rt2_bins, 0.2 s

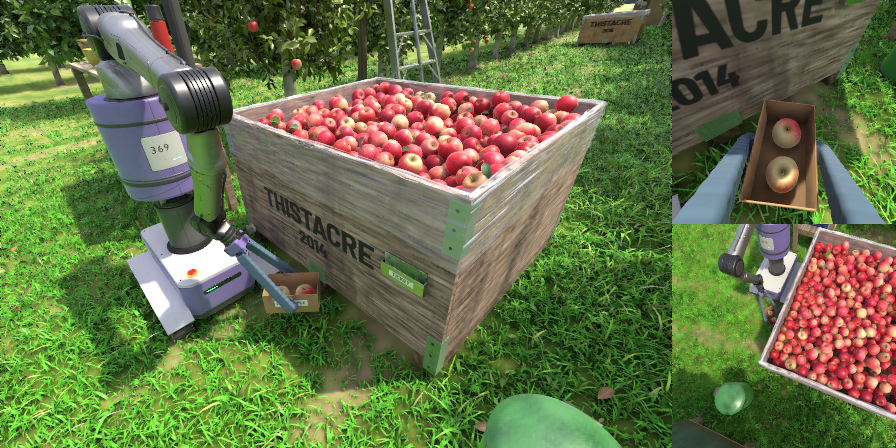R 541 168 189, 37 42 -83, 74 -67 -1, 128. Camera 1315 -258 1048, -64 54 -55, 67 74 -5

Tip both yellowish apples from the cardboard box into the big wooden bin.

0 135 128 142 128 128 126 86
